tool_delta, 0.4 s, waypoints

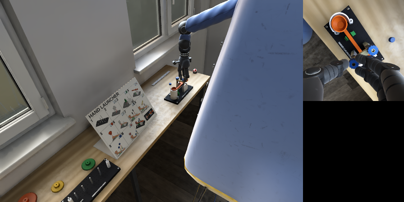R 172 803 1262, 0 100 0, -25 0 97, 12, tips 0 -21 177, 15 13 178, -15 14 178. Base. Camera 1701, -5 62 78, 100 8 0

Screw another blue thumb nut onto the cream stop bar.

R499500501500500515509t500495500i500505500m500506500 B500500500
